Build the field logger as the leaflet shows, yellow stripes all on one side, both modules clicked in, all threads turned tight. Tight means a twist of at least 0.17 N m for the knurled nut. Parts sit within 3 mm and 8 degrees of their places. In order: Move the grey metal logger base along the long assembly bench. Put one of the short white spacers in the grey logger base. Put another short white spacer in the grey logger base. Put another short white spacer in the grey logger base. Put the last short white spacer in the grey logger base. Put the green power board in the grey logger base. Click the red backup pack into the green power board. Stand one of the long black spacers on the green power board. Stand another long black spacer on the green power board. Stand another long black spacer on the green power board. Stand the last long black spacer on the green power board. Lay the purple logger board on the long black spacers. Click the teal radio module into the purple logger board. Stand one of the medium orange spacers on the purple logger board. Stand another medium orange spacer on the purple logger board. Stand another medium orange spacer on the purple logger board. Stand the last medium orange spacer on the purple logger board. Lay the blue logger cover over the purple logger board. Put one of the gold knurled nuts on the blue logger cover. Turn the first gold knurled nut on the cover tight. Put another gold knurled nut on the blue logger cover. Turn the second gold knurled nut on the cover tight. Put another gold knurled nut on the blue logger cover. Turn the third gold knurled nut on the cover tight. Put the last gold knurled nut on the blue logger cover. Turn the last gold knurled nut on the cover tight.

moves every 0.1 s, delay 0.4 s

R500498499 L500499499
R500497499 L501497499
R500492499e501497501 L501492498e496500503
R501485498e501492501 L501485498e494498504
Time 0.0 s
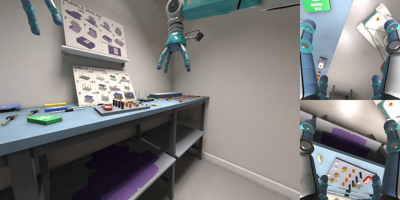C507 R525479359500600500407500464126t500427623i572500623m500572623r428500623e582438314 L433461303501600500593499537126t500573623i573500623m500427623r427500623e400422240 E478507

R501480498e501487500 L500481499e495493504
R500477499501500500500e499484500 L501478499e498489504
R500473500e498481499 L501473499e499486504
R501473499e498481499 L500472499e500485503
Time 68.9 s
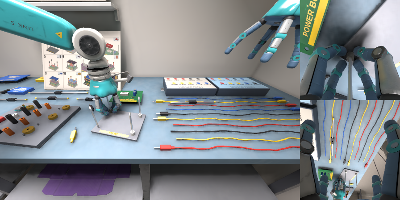C534 R575514327481598496445486418126t500427623i572500623m500572623r428500623e629457269 L463558323500600500595500470021t500517623i517500623m500483623r483500623e403476294 E500534

L479459498
L462472496
L451485494500499500500
L447495494e463492475
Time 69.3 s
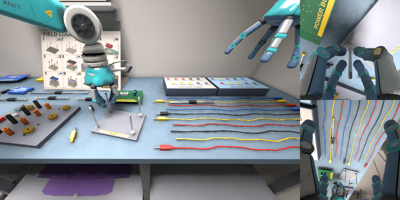C534 R575514327481598496445486418126t500427623i572500623m500572623r428500623e628457269 L463546323500600500595500470021t500517623i518500623m500482623r483500623e401469293 E500534

L446499494e464492472
L446499494499499500500
L446500494
L446498495
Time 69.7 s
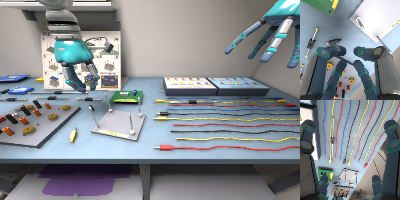C534 R575514327481598496445486418126t500427623i572500623m500572623r428500623e629457269 L448533322500600501595500470021t500517623i518500623m500482623r483500623e388461286 E500534

L446498494
L447499494500499500500
L446499495
L447500495
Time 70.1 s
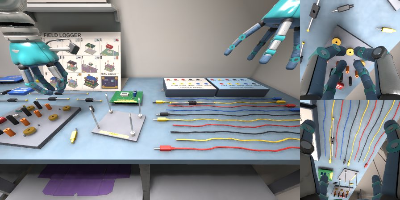C534 R575515327481598496445486418126t500427623i572500623m500572623r428500623e629457269 L424534320500600500596500471021t500517623i518500623m500482623r483500623e373459273 E500534

L451509495500499501500
L459518495e494503489
L475523497e498504497
L490522499
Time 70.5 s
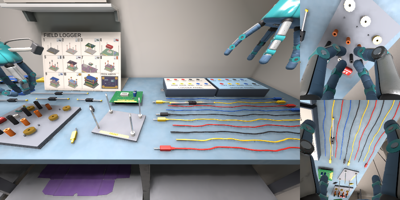C534 R575515327481598496445486418126t500427623i572500623m500572623r428500623e629457269 L400534318501600500596499472021t500517623i518500623m500482623r483500623e363457260 E500534

L498514499
hold
hold
hold
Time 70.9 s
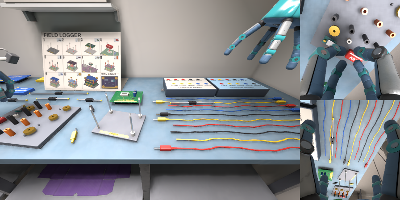C534 R575515327481598496445486418126t500427623i572500623m500572623r428500623e629457269 L383541316500600500596500473022t500517623i518500623m500482623r483500623e360458254 E500534

hold
Lt500501501i501500500r499500500
Lt500508503i511500503m500492503r489500503
Lt500526506i535500505m500474506r465500505
Lt500542503i556500499m500456503r444500499
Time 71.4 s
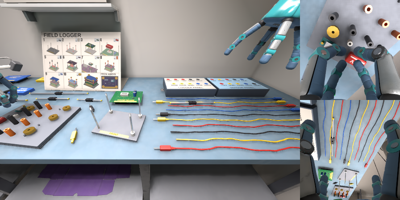C534 R575515327481598496445486418126t500427623i572500623m500572623r428500623e629457269 L382545316500600500596500473022t500517623i518500623m500482623r483500623e360460255 E500534

Lt500543499i567500484m500453498r433500484
Lt500533495m500465495
Lt500518495
Li513500490m500492497r488500491
Li506500495r494500495
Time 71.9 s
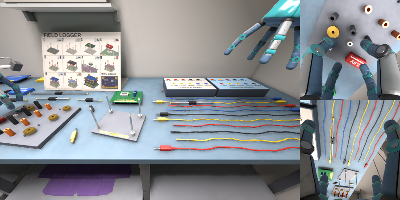C534 R575515327481598496445486418126t500427623i572500623m500572623r428500623e629457269 L382545316500600500596500473064t500540629i545500629m500462629r455500629e360460255 E500534

Lt500496499m500503499
Lt500487500m500511500
Lm500511500
Lt500489500m500511500
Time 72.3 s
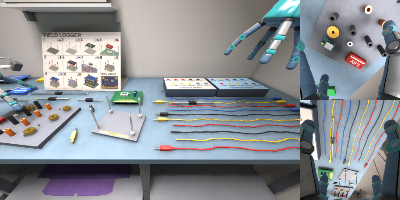C534 R575515327481598496445486418126t500427623i572500623m500572623r428500623e629457269 L382545316500600500596500473126t500572624i593500611m500428624r407500611e360460255 E500534

Lt500493500m500510500
Lt500495500m500510500
Lt500496500m500510500
Lt500495500m500510500
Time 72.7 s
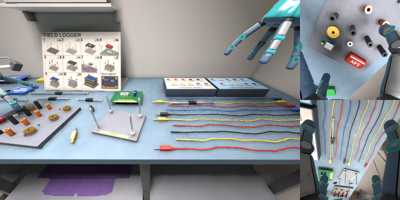C534 R575515327481598496445486418126t500427623i572500623m500572623r428500623e629457269 L382545316500600500596500473112t500562623i596500608m500437624r404500609e360460255 E500534

Lt500494500m500511500
Lt500492500m500511500
Lt500492500m500511500
Lt500492500m500512500
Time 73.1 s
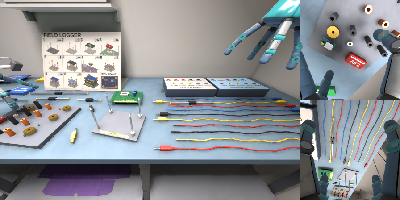C534 R575515327481598496445486418126t500427623i572500623m500572623r428500623e629457269 L382545316500600500596500473093t500555623i596500608m500448624r404500608e360460255 E500534

Lt500493500m500513500
Lt500489500m500513500
Lt500488499m500514499
Lt500488499m500512499
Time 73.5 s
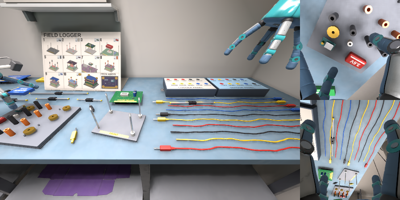C534 R575515327481598496445486418126t500427623i572500623m500572623r428500623e629457269 L382545316500600500596500473073t500547623i596500608m500460624r404500608e360460255 E500534

Lt500487500m500507500
Lt500489500m500505500
Lt500491500m500501500
Lt500498498i499500501m500507497r501500501
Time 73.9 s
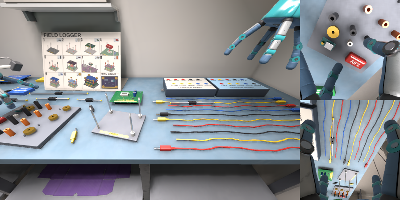C534 R575515327481598496445486418126t500427623i572500623m500572623r428500623e629457269 L382545316500600500596500473048t500535623i596500608m500474624r404500608e360460255 E500534

Lt500497500i501500500m500501500r499500500
Lt500498500i500500501m500504499
Lt500495499i497500503m500506498r503500502
Lt500498501i499500500m500498501r501500501
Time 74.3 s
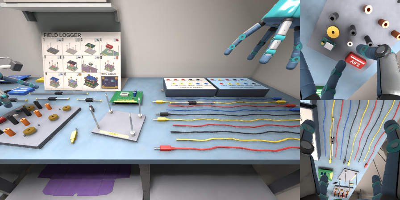C534 R575515327481598496445486418126t500427623i572500623m500572623r428500623e629457269 L382545316500600500596500473027t500522623i596500608m500481623r404500608e360460255 E500534

Lm500497501r499500499
Lr498500498
Lr497500498
Li502500498
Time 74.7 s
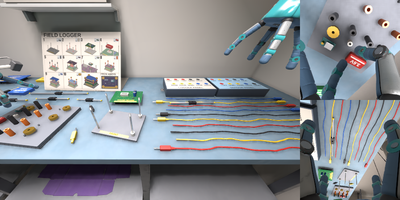C534 R575515327481598496445486418126t500427623i572500623m500572623r428500623e629457269 L382545316500600500596500473020t500519623i596500609m500485622r404500609e360460255 E500534

Li502500498
L501500499i502500498
L501508500i504500496
L502517500
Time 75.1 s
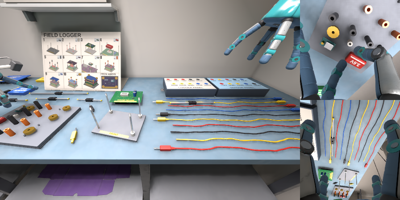C534 R575515327481598496445486418126t500427623i572500623m500572623r428500623e629457269 L382545316500600500596500473022t500518624i593500612m500483623r406500611e360460255 E500534

L501520500
L500520500
L500516499
L500511499
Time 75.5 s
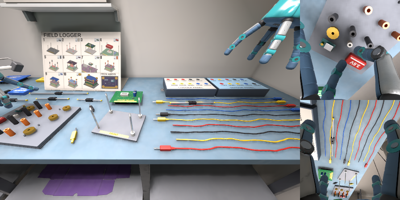C534 R575515327481598496445486418126t500427623i572500623m500572623r428500623e629457269 L382546317500600500596500473022t500518624i591500613m500483623r404500608e360460256 E500534

L500505499
L500501499
hold
Lt500495499m500504500
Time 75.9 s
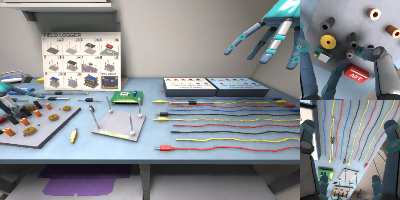C534 R575515327481598496445486418126t500427623i572500623m500572623r428500623e629457269 L383555317500600500596500473022t500518624i592500612m500483623r404500608e361465258 E500534

Lt500494499m500505500
Lt500494500m500505500
Lt500495500m500505500
Lt500496500m500505500
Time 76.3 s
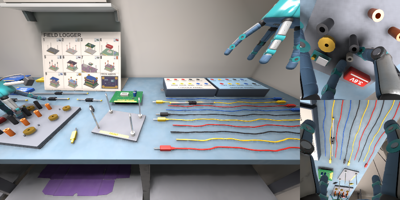C534 R575515327481598496445486418126t500427623i572500623m500572623r428500623e629457269 L383557317500600500596500473022t500518624i592500612m500483623r404500608e362466259 E500534

Lt500495500m500505500
Lt500498499m500503498
Lt500495497i503500498m500508495r502500502
Lt500492495i499500500m500513492r505500504
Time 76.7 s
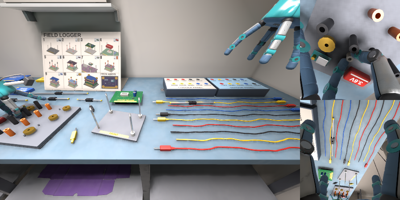C534 R575515327481598496445486418126t500427623i572500623m500572623r428500623e629457269 L383557317500600500596500473010t500511623i592500612m500488623r404500608e362466259 E500534

Lt500491494i497500503m500514492
Lt500491495i495500504r505500504
Li495500504r505500504
Li494500504r505500504
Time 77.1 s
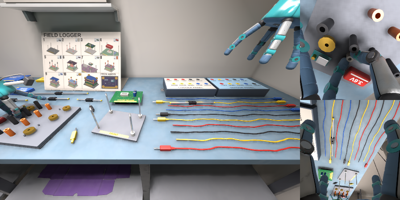C534 R575515327481598496445486418126t500427623i572500623m500572623r428500623e629457269 L383557317500600500596500473007t500510623i593500611m500489623r404500609e362466259 E500534

Lr506500504
Li496500503r506500504
L500497499i495500503r506500504
L500487499r506500503
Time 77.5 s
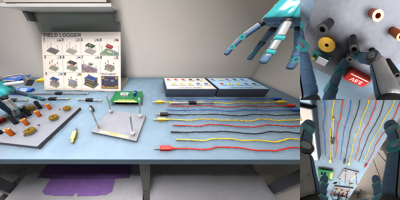C534 R575515327481598496445486418126t500427623i572500623m500572623r428500623e629457269 L383557317500600500596500473006t500509623i588500615m500490623r410500614e362466259 E500534

L500475500i499500501r506500503
L500463500i499500501
L502455499r505500502
L512455497500499500500i501500499
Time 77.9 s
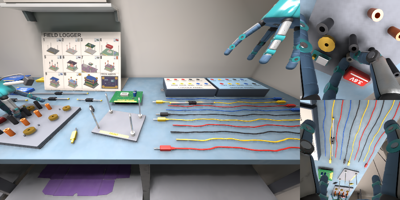C534 R575515327481598496445486418126t500427623i572500623m500572623r428500623e629457269 L383556317500600500596500473006t500509623i583500619m500490623r417500618e362466259 E500534

L523459496500497500500
L536473494500494500500
L546487492500492500500e507494512
L550496491500492500500e509498517
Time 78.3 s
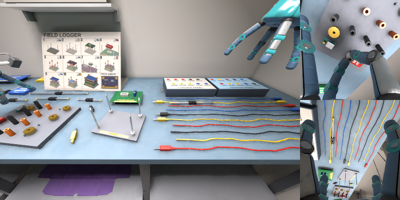C534 R575515327481598496445486418126t500427623i572500623m500572623r428500623e629457269 L383540317500600500596500473006t500509623i582500620m500490623r423500621e360459255 E500534

L550498492500493499500e511501520
L550499492500493499500e513503523
L550499491500492500500e517502526
L550499491500492500500
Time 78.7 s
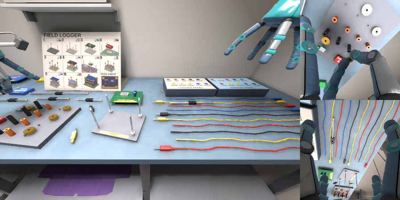C534 R575515327481598496445486418126t500427623i572500623m500572623r428500623e629457269 L400530314499600500598501482006t500509623i580500621m500490623r424500621e361454256 E500534

L551499491500492499500
L550498491500493499500
L550498490500493500500
L549499491500492500500
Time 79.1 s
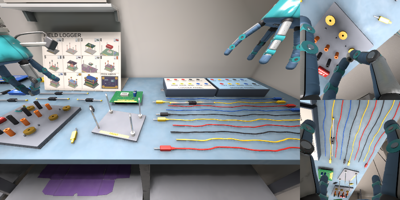C534 R575515327481598496445486418126t500427623i572500623m500572623r428500623e629457269 L423530310500600500600500493006t500509623i579500621m500490623r424500621e368455266 E500534

L546500492500493500500
L535503494500495500500
L522506496501496499500
L510504497
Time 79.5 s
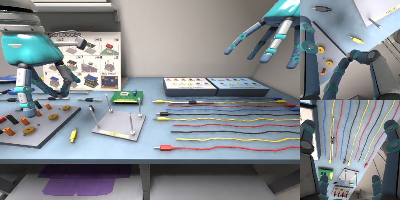C534 R575514327481598496445486418126t500427623i572500623m500572623r428500623e629457269 L445530306500600500600500504006t500509623i579500621m500490623r424500621e379457279 E500534

L502501498500500500500
L500499499
hold
L500499500
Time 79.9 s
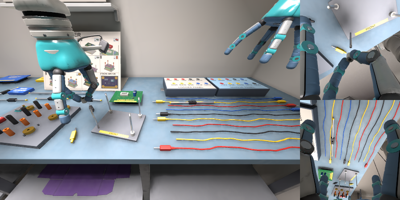C534 R575514327481598496445486418126t500427623i572500623m500572623r428500623e628457269 L458532304500600500599500512006t500509623i579500621m500490623r424500621e390460287 E500534

L500503501e502499501
L501508501
L501509501
L500508501
L500507500
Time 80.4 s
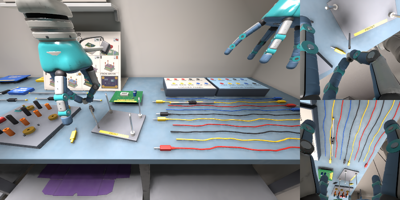C534 R575514327481598496445486418126t500427623i572500623m500572623r428500623e629457269 L459533304500600500599500511006t500509623i579500621m500490623r424500621e391460288 E500534

L500506499
L500503499
L500500499
hold
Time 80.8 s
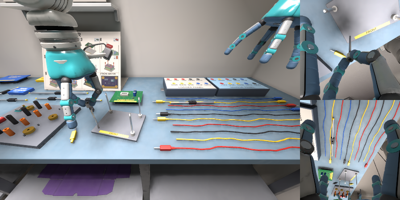C534 R575514327481598496445486418126t500427623i572500623m500572623r428500623e629457269 L459536305500600500599500512006t500509623i579500621m500490623r424500621e392462289 E500534

hold
L500507499
L500516499
L500523499
L500526499
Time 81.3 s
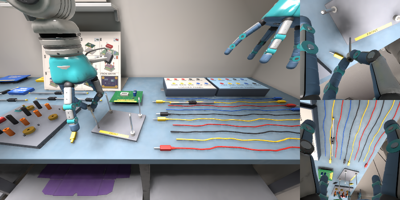C534 R575514327481598496445486418126t500427623i572500623m500572623r428500623e629457269 L459539305500600500599500511006t500509623i579500621m500490623r424500621e392463289 E500534

L500526499
L500524499
L500518499
L500512499t500493496m500510495
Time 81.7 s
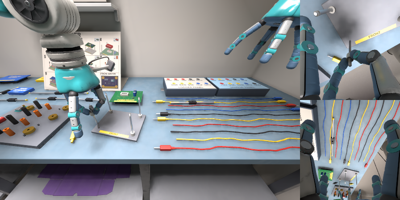C534 R575514327481598496445486418126t500427623i572500623m500572623r428500623e629457269 L459545305500600500599500511006t500509623i579500621m500490623r424500621e393467289 E500534

L500506499t500498499i501500499m500503499
L500501499t500501500i501500500m500499500
L500499499t500502500m500498500
Lt500503500m500497500
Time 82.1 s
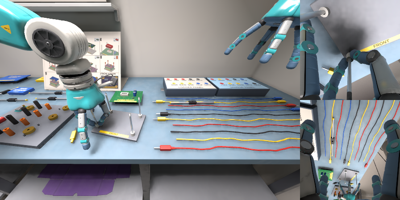C534 R575514327481598496445486418126t500427623i572500623m500572623r428500623e629457269 L459556305500600500599500512006t500509623i579500621m500490623r424500621e394474290 E500534

Lt500504500m500496500
Lt500506500i508500495m500495500r491500495
Li511500492r486500492
Li509500494
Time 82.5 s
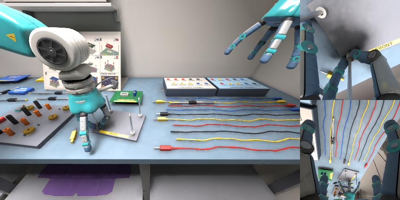C534 R575514327481598496445486418126t500427623i572500623m500572623r428500623e629457269 L459558305500600500599500512010t500511623i579500621m500488623r424500621e395476290 E500534

Li509500493r487500492
Li508500493r491500494
Li506500495r494500495
Li506500495r497500497
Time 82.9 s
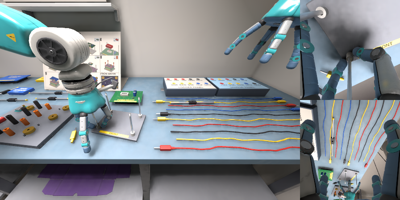C534 R575514327481598496445486418126t500427623i572500623m500572623r428500623e629457269 L459558305500600500599500512019t500516623i585500617m500484623r418500618e395476290 E500534

Li506500495
Li503500497r498500498
L500497499t500504500i502500498m500496500r498500498
L500488499t500513500m500487500r498500498
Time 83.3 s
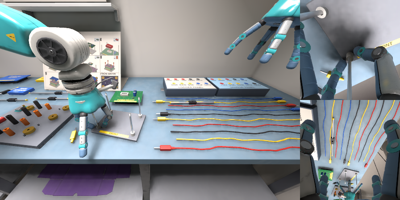C534 R575514327481598496445486418126t500427623i572500623m500572623r428500623e629457269 L459558305500600500599500512022t500517623i591500613m500482623r405500610e395476290 E500534

L500478499t500521500m500479500
L500474499t500526500m500474500r498500498
L500474500t500527500m500471500r498500498
L500473500t500525500m500473500r498500498e497480499
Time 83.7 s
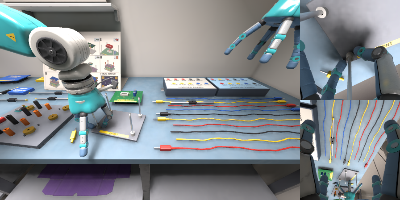C534 R575514327481598496445486418126t500427623i572500623m500572623r428500623e629457269 L459558305500600500599500512023t500518623i595500609m500482623r407500611e395475290 E500534

L500473500r498500498
L502474504
L503477508500499500500
L503483510500492500500r496500497
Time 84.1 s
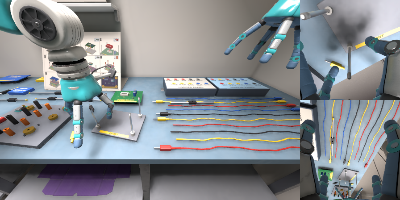C534 R575514327481598496445486418126t500427623i572500623m500572623r428500623e629457269 L459548305500600500599500512074t500545624i596500609m500458624r409500613e393469290 E500534

L504488512500485500500
L506493516500480500500
L507495519500478500500r497500497
L508497522500478500500r497500497
